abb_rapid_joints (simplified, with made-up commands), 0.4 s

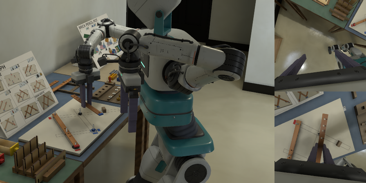R joints 91 59 -98 126 86 -84 132, 357 -230 88, -1 -1 -100, -90 -44 1, 21. L joints 24 120 -2 119 126 -97 24, 282 403 320, 0 0 -100, 0 -100 0, 128. Torso joints 337. Base. Camera 530 1625 942, -20 -90 -39, -98 20 4
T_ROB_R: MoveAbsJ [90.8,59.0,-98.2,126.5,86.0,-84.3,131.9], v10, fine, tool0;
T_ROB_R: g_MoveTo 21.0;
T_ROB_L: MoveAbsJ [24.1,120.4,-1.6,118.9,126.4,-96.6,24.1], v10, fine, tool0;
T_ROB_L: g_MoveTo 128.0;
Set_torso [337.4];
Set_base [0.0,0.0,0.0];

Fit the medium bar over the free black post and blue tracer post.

T_ROB_R: MoveAbsJ [87.1,52.8,-98.7,123.5,82.5,-81.8,146.5], v100, fine, tool0;
T_ROB_R: g_MoveTo 0.5;
T_ROB_L: MoveAbsJ [24.2,120.4,-1.6,118.8,126.5,-96.6,24.1], v10, fine, tool0;
Set_base [-0.1,0.0,0.0];
